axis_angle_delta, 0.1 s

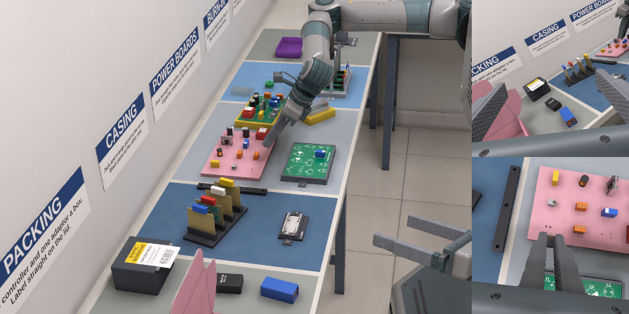R 661 -32 876, 54 -9 -84, -17 -99 -1, 11. L 381 593 1038, 82 -57 -7, -57 -77 -28, 128. Base. Camera 549 1652 1871, 11 -84 -53, -99 -8 -7

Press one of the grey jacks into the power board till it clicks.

right position: -6.6 0.5 0.4; rotation: -0.45 0.77 -0.45 0.5; gripper: 0.0
left position: 0.0 0.0 0.0; rotation: 0.74 -0.58 0.34 0.1
base: 0.0 0.0 0.0
